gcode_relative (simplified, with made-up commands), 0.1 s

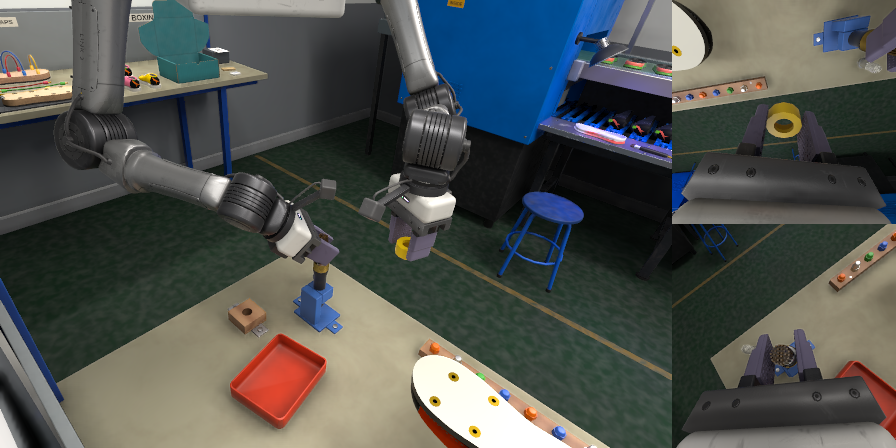R 369 -14 990, 14 75 -64, 98 -18 0, 26. L 486 72 1063, 0 0 -100, -100 1 0, 38. Base. Camera 858 -296 1430, -71 43 -56, 47 88 8

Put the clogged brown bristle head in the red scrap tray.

T1 G91 G1 X0.0 Y0.0 Z0.0 A0.0 B0.0 C0.0 S15.2
T2 G91 G1 X0.0 Y0.0 Z0.0 A0.0 B0.0 C0.0 S32.4
